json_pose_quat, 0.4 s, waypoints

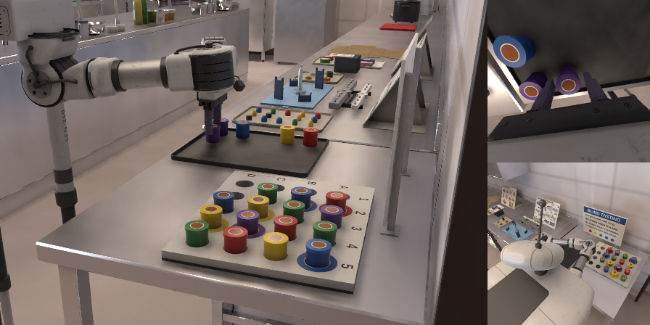R 463 394 46, -1 0 -100, 2 -100 0, 56. Base. Camera 1018 -999 487, -29 89 -34, 95 32 2
{"arm": {"position": [0.463, 0.394, 0.046], "rotation": [0.002, 1.000, 0.011, -0.006], "gripper": 0.056}, "base": [0.000, 0.000, 0.000]}

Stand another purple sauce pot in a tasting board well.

{"arm": {"position": [0.464, 0.394, 0.039], "rotation": [-0.001, 1.000, 0.010, -0.001], "gripper": 0.032}, "base": [-0.001, 0.000, 0.000]}
